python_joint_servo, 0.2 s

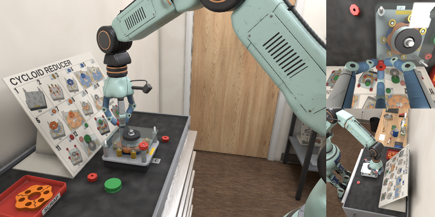R joints 23 32 80 2 63 -85, 521 -226 1051, 0 0 -100, 49 87 0, 18, tips 0 -16 145, 15 8 145, -15 9 145. Torso joints 304. Base. Camera 222 431 1380, 22 -90 -37, -97 -24 0
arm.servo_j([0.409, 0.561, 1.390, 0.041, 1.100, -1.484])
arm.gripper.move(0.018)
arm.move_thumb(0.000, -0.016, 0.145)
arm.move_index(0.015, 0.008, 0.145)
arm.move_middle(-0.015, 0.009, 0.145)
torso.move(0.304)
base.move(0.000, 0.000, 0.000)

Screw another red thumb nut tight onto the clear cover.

arm.servo_j([0.410, 0.566, 1.382, 0.042, 1.105, -1.013])
arm.gripper.move(0.003)
arm.move_thumb(0.000, 0.006, 0.132)
arm.move_index(-0.012, -0.004, 0.127)
arm.move_middle(0.014, -0.009, 0.124)
